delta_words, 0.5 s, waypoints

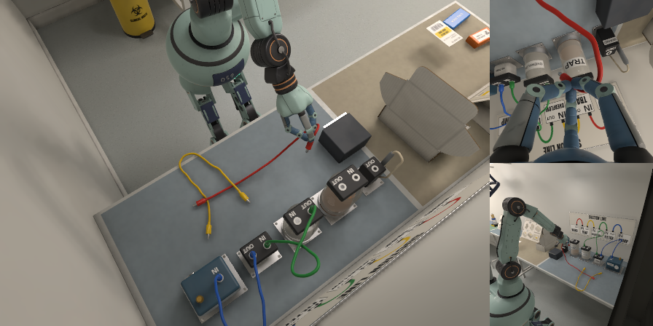R 162 766 426, 45 74 -50, 85 -53 -2, 2, tips 0 -8 144, 10 2 146, -8 4 146. Base. Camera 991, -1 91 41, 100 2 0

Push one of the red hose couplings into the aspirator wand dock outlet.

R right 158 down 11 near 35 tipaway 15 ccw 4 tipright 13 close 2t500502499i492499496m507496496 B500500500
